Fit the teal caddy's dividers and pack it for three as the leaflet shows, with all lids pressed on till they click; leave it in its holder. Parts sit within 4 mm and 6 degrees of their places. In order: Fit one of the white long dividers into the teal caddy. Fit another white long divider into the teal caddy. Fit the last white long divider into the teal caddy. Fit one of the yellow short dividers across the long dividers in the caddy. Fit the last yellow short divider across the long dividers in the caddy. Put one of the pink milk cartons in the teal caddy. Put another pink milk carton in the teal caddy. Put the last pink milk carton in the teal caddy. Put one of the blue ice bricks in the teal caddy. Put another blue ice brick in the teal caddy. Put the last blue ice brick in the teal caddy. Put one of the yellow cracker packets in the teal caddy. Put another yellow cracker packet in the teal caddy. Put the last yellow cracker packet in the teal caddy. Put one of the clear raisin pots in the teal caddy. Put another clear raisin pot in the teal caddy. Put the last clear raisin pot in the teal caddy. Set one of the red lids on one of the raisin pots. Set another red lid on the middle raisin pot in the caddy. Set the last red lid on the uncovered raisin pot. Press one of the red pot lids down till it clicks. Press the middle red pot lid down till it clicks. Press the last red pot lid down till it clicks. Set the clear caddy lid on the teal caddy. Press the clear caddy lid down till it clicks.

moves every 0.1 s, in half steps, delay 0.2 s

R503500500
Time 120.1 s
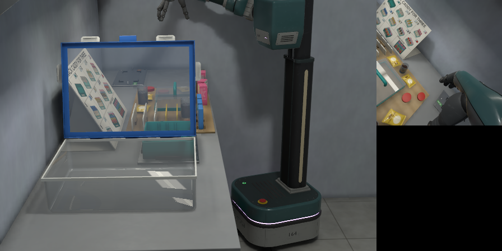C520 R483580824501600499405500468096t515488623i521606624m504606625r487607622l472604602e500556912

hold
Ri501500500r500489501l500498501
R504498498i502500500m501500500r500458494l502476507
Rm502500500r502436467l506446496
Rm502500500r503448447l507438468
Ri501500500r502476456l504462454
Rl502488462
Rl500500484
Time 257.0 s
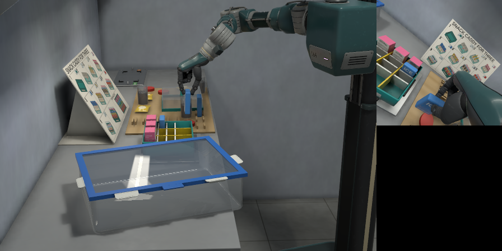C520 R496623685490599500401490498006t515530624i516558625m507544564r490541557l478541552e539578765

R459470405r500502499e448494409
R459470405e455488407
R460476406500500500500e462490407
R464500414e472500414
R470528426
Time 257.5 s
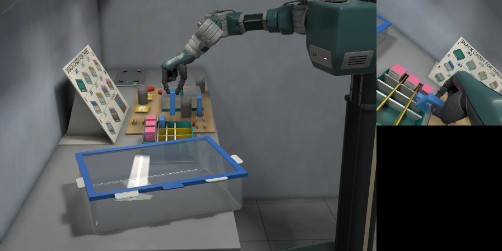C520 R485617663490600500400490498006t516531624i516559625m507545562r490543556l478542551e527577745

R482540457
R496538485
R503528500
R503514500
hold
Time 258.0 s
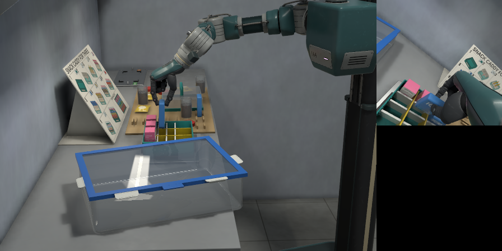C520 R478623647491600500400491498006t516531624i516559625m507545562r490543556l478542551e523580730

hold
R503500500
hold
hold
hold
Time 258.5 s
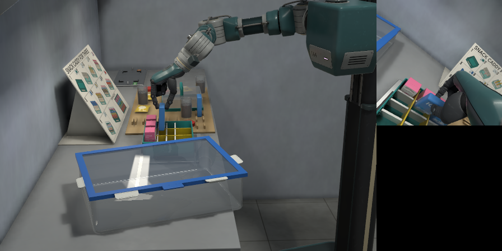C520 R478624647491600499400491498006t516531624i516559625m507545562r490543556l478542551e523581730

R501502498501498496500
R500508500503498492500
R500516500
R503526500
R507538498501500506500
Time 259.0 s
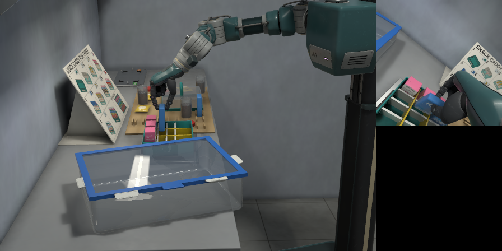C520 R478626648494600500400494497006t516531624i516559625m507545562r490543556l478542551e523581730

R511546498500500510500
R511544498500500510500e505520504
R507538500500500507500e503514502
R506526499
R504518498
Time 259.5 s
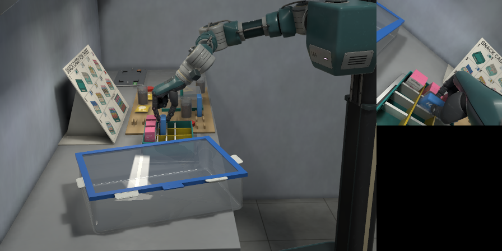C520 R479636648489599501401489497006t516531624i516559625m507545562r490543556l478542551e524586730

hold
hold
hold
Rt501506498i501495498
Rt500499500i500499500
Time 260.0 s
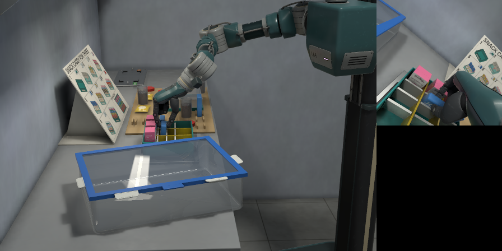C520 R479640648488599501401488497006t516531624i516559625m507545562r490543556l478542551e524588730

Ri500501500
Rt500498500i500501500
Rt500498500i500502500
Rt500497500i499502500
R503500500i499503500
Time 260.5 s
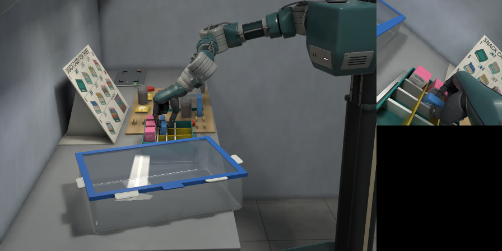C520 R479640648488599501401488497010t516528624i516561626m507545562r490543556l478542551e524588730

Rt500499500i499504500m500500502r500499502l500499501
Rm500497504l500500503
Rt500501500i500503500l500500503
Rm500499503r500500502
R506498499
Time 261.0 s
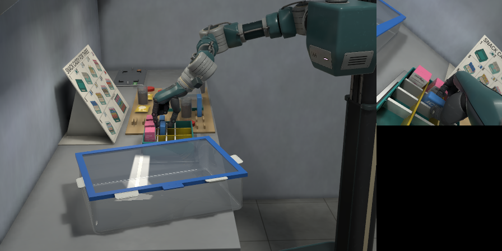C520 R479640648488599501401488497013t516527624i515565626m507542566r490542558l478541553e524588730

Rr500500502
Ri500501499m500501501l501499501
Ri500500499m500500502r500500502
hold
Ri500500501m500500502r500499501l500499501
R503486500t500493500i500507501m499500502r500500502l500499503
R503460502m499500502r500500502l501499503
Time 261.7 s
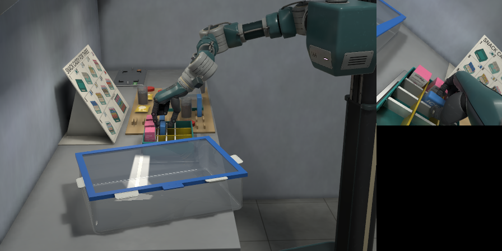C520 R479640648488599501401488497013t516527624i515566625m507543569r490542561l478540555e524588730

R511450526m500500502r500500502
R524462565m500500502r500500502l501500502
R535480593m500501503e527484595
R539492606498500499500r500500502l500500501e538486603
R539498606r500499501e547484605
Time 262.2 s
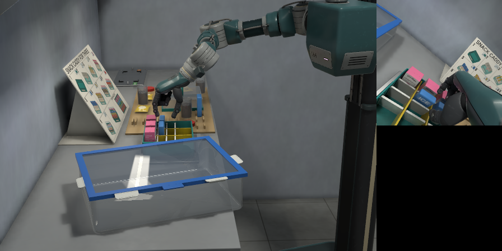C520 R482632654487599501401487497023t516521624i515573626m506543571r490542563l479539558e525585737

R539502606m500500501
R537500605501500498500r500499501
R539500606
R539498606
R539498606501502498500
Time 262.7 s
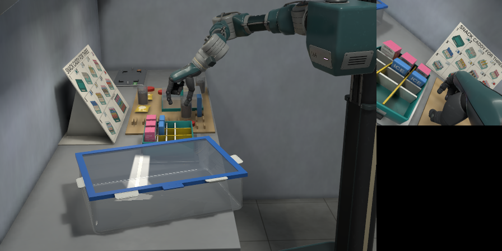C520 R491631682488599500401488497023t516520624i515574626m506543574r490541565l479539559e539581765

R540500604500502497500
R540500604
R539498606
R540498604
R534504588
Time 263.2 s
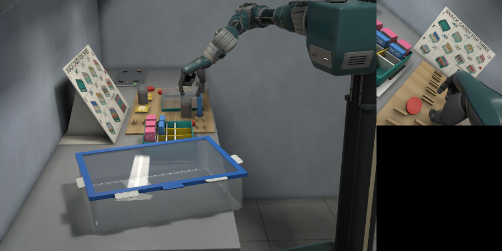C520 R501631711489599500401489498023t516520624i515574626m506543574r490540566l479539559e564573787

R524514558500500497500
R512518531
R505512514
R504506505
hold
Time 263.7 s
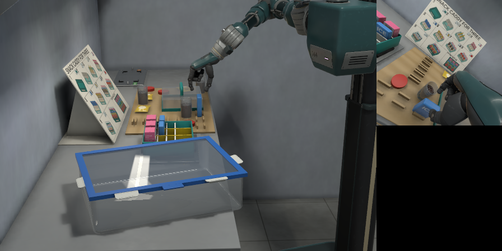C520 R509633731490599500401490497023t516520624i515574626m506543574r490540566l479539559e585565796

hold
R501498498
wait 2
R501510498t500503500i500496500
R501522498500502503500t500505500i500494500
R501528498
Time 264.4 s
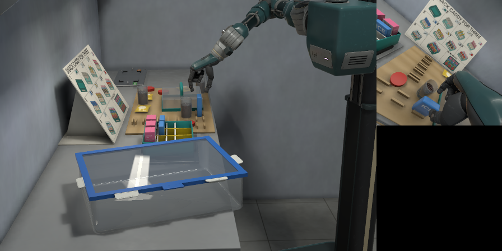C520 R509634732490599500401490497023t516520624i515574626m506543574r490540566l479539559e586564796

R502524497t499504500i499494500
R504518498t500504500i500494500
R503510500t499504500i500493500
R501506498t500504500i501493500
R501502498t500504500i501493500
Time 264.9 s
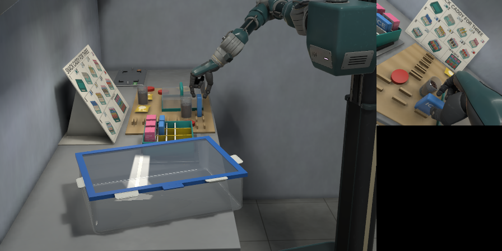C520 R509640732489599500401489498012t515527624i515564626m506543574r490540566l479539559e584566795

Rt500504500i501493500
Rt500502500i500496499
Rt500506498i501492497m500500499r500500499l500500499
Rt501511496i502489495m500500497r500500497l500500497
Rt501513496i502489495l501500497
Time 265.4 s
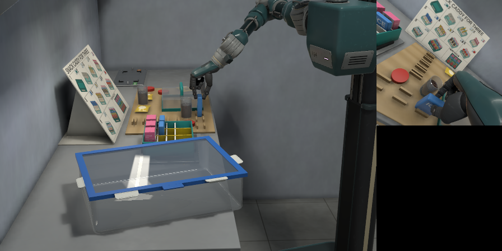C520 R509641732489599500401489498007t515529625i516559627m506543574r490540566l479539559e583566795

Rt501513496i502488496m500500497r500500497
R502494497t501513497m500500497r500500497l501501498
R502472497m500500497l501500498
R501444496m500500497r500500497l500500498
R500418487m500500497r500500497l500500498
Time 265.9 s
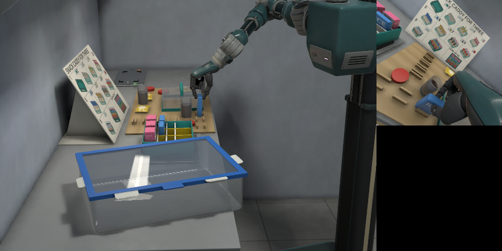C520 R509641731489599500401489498006t515530624i516558626m506544570r490540562l479539556e583566795

R494404471
R485412446m500500497r500501497l500501498
R477432423
R472458404t502512497m500500497
R470478396m500501498r499501499l500501499e380528443
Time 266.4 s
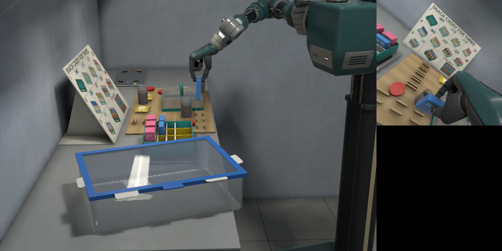C520 R507621726489599500401489498006t515530624i516558626m506544566r490541558l479540553e582565795

R470490393e384522434
R470492393e392518425
R473494393r500502499e400518416
R471494391
R471494391500498500500
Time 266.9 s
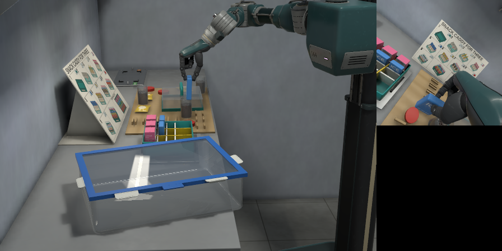C520 R498615696489599500401489498007t515530624i516558626m507545563r490542556l478541551e547574775

R473494393
R473492393
R473492393e448502399
R473494393e455494399
R473494393
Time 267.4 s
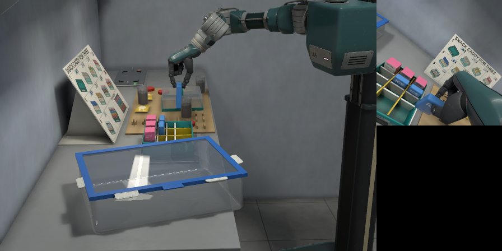C520 R490614671490600500401490498007t515530624i516558626m507545563r490543556l478541551e531576753

R473494393
R473496395
R478520406
R481544421e496520428
R490552453e501522458
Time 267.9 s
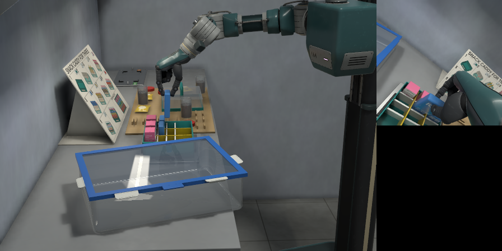C520 R481613640490600500400490498007t515530624i516558626m507545563r490543556l478541551e521577720

R498544483e502520487
R503530500
R502516501
hold
hold
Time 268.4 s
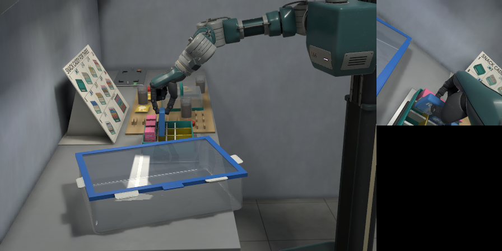C520 R479624632490600500401490498007t515530624i516558626m507545563r490543556l478541551e521580715

hold
hold
R501502498502500494500
R498508499504500491500
R498516499
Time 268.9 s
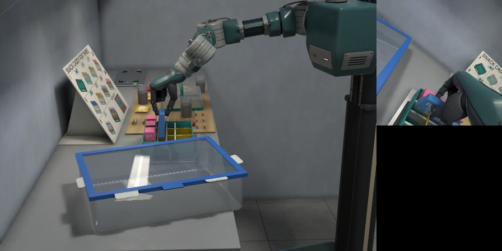C520 R479625631490600500400490498007t515530624i516558626m507545563r490543556l478541551e521581715

R503526500502500501500
R508538499500502507500
R511546498500500510500
R511546498498500509500
R508538499498500506500e504516501
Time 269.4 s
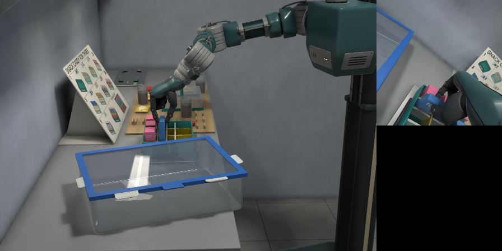C520 R479632631491600501400491498007t515530624i516558626m507545563r490543556l478541551e521584714

R506526499499500504500
R504516498
R504508498
hold
hold
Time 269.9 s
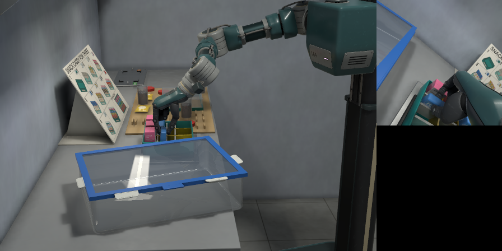C520 R479640631487599501401487498007t515530624i516558626m507545563r490543556l478541551e523588714

Rt501510497i501491497
Rt500503499i500497499
R503500500t500499500i500501500
Rt500498500i500501500
Rt500498500i500501500
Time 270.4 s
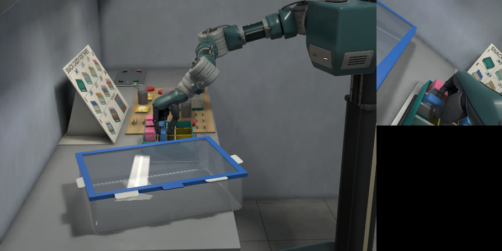C520 R479640631487599501401487498007t515530624i516559626m507545563r490543556l478541551e523588714

Rt500498500i500502500
Rt500496500i499506499m500500502r500499501l500499501
Rt500498500i499507499m500501504r500499502l501498503
Rt500501500i499505500m500500505r500498506l501498505
Rt500502500i500502500m500499507r500499504l500499503
Rr500498506l500500502
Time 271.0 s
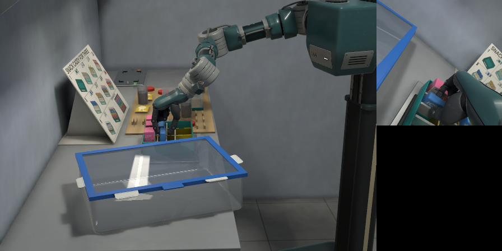C520 R480640631487599501401487498015t515526624i515566625m507545566r490542557l479540553e523588714

R506498499i500499500m500500502r500499505l500500502
Rm500500502
R506500499
Rm499499503r500500501l500500502
hold
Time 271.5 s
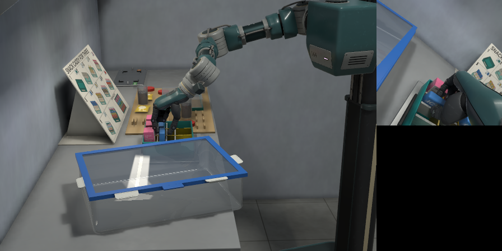C520 R480640631487599501401487498013t515527624i515567626m507544572r490540565l478539557e523588714

hold
R503474500t500495500i500506500l501500501
R501448506t500489500i500513500
R492438531503500500500t500485500i500516500
R486448562504502498500i500510500e496468552
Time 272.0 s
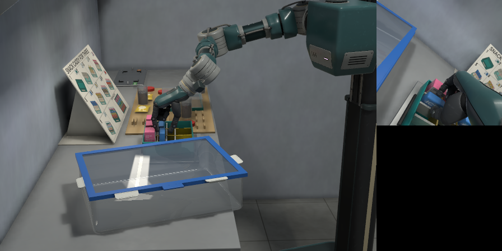C520 R480635632487599501401487498020t515523625i515572626m506543574r490540566l479539559e522586715

R481474586505502496500e502476571
R478502596506502495500e508490576
R478518601508502496500e514498578
R478518601507502498500
R477518602507504498500
